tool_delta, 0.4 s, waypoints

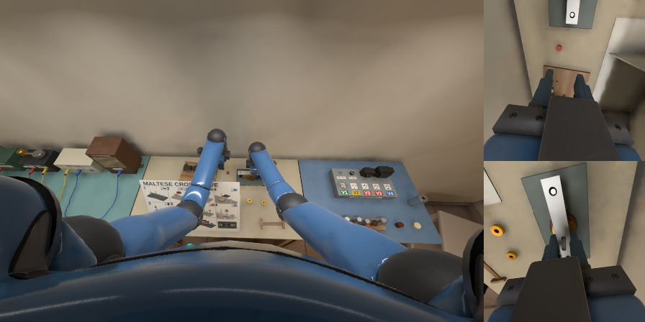R 68 874 446, 0 100 0, 3 0 100, 21. L -101 794 457, 0 100 3, -15 3 -99, 39. Base. Camera 941, 0 86 51, 100 0 0

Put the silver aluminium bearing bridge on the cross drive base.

R500499513500500500511 L500500500 B500500500
